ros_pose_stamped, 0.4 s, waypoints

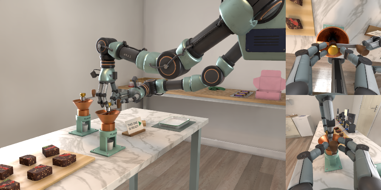R 631 23 206, 21 96 -17, 98 -21 0, 24, tips 0 -21 145, 12 19 147, -12 20 146. L 634 110 210, 0 0 -100, 0 -100 0, 33, tips 0 26 145, 12 -25 147, -12 -24 146. Base. Camera 14 1005 422, 45 -88 -16, -89 -46 1
right_pose: {position: {x: 0.6309, y: 0.0226, z: 0.2059}, orientation: {x: -0.596, y: -0.481, z: -0.501, w: 0.403}}
right_gripper: {position: 0.0239}
right_thumb: {thumb_x: 0.0000, thumb_y: -0.0212, thumb_z: 0.1454}
right_index: {index_x: 0.0115, index_y: 0.0195, index_z: 0.1467}
right_middle: {middle_x: -0.0115, middle_y: 0.0203, middle_z: 0.1464}
left_pose: {position: {x: 0.6340, y: 0.1100, z: 0.2100}, orientation: {x: 1.000, y: -0.002, z: -0.001, w: 0.002}}
left_gripper: {position: 0.0330}
left_thumb: {thumb_x: 0.0000, thumb_y: 0.0257, thumb_z: 0.1450}
left_index: {index_x: 0.0115, index_y: -0.0247, index_z: 0.1468}
left_middle: {middle_x: -0.0115, middle_y: -0.0240, middle_z: 0.1463}
base: {forward: 0.0000, left: 0.0000, turn_left: 0.000}

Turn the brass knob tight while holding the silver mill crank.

right_pose: {position: {x: 0.6308, y: 0.0226, z: 0.2059}, orientation: {x: -0.596, y: -0.481, z: -0.501, w: 0.403}}
right_gripper: {position: 0.0235}
right_thumb: {thumb_x: 0.0000, thumb_y: -0.0210, thumb_z: 0.1453}
right_index: {index_x: 0.0115, index_y: 0.0195, index_z: 0.1469}
right_middle: {middle_x: -0.0115, middle_y: 0.0198, middle_z: 0.1471}
left_pose: {position: {x: 0.6356, y: 0.1102, z: 0.2102}, orientation: {x: 0.902, y: 0.433, z: -0.002, w: -0.001}}
left_gripper: {position: 0.0299}
left_thumb: {thumb_x: 0.0000, thumb_y: 0.0232, thumb_z: 0.1460}
left_index: {index_x: 0.0115, index_y: -0.0207, index_z: 0.1468}
left_middle: {middle_x: -0.0115, middle_y: -0.0215, middle_z: 0.1473}
